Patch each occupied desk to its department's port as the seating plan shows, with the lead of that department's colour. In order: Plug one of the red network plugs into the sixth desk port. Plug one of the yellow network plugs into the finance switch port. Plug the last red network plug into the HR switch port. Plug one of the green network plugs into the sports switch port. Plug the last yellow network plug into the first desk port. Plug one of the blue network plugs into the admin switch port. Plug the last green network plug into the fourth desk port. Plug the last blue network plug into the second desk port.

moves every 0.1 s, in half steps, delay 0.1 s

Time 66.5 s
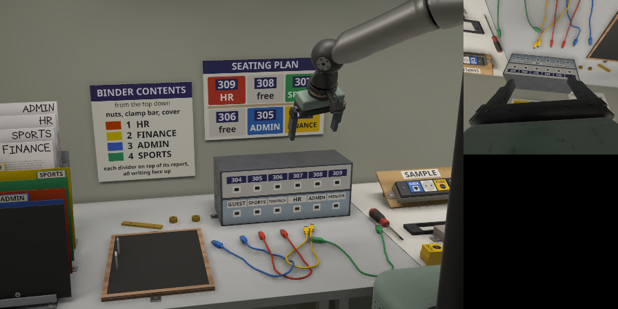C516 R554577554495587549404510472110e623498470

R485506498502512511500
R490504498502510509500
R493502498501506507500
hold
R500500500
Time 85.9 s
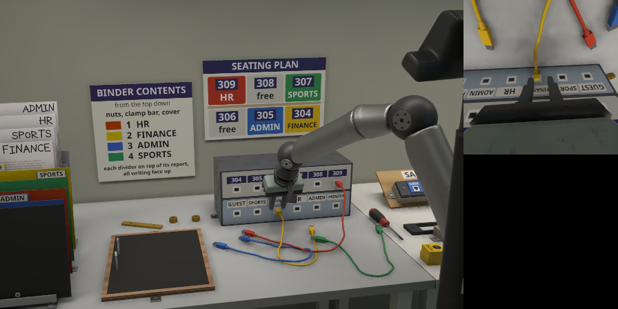C516 R535643595487585552403500476028e600557505

R462510473499466501500
R462510473499466501500
R462510473500466500500
R462510473500464500500
R463510471499464499500
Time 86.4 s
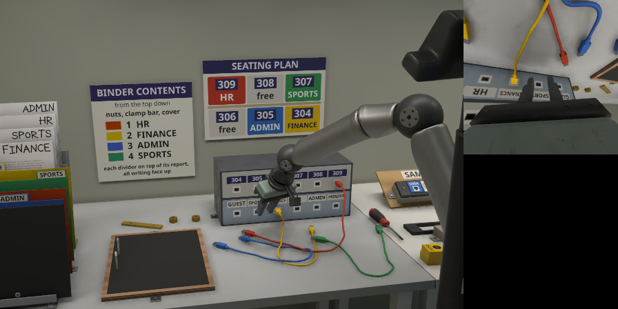C516 R524645587471585545416500446028e603557507

R465510473499466499500
R466508474499470501500
R473506479499476501500
R482504486500484500500
R492502494500492500500
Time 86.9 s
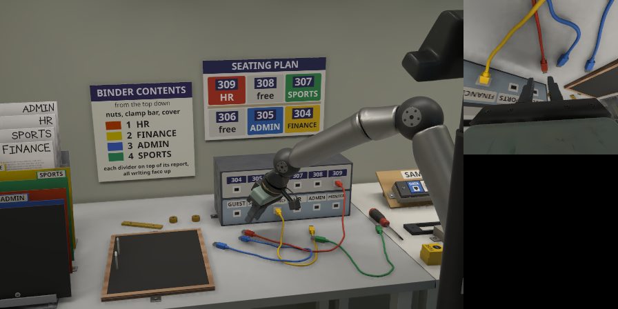C516 R515647580459585533436500423028e606559513

hold
R500502500
hold
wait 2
R500512500
R501526499
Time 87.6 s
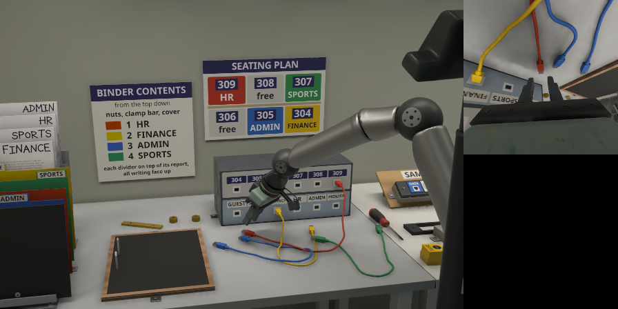C516 R514648579458585532439500421028e606560514

R501536499500502500500
R501536499500504500500
R499528499
R500516500
R501508501
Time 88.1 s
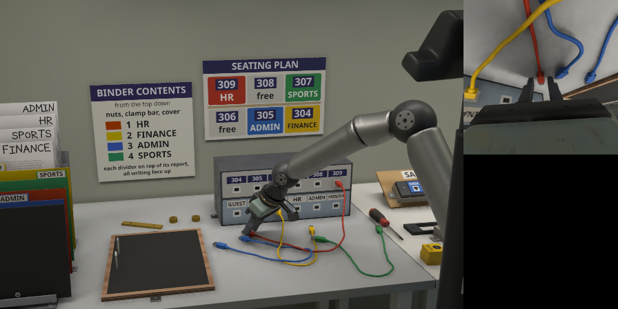C516 R514656579459585533438500422028e603561515

hold
hold
R499500499500500500472
hold
hold
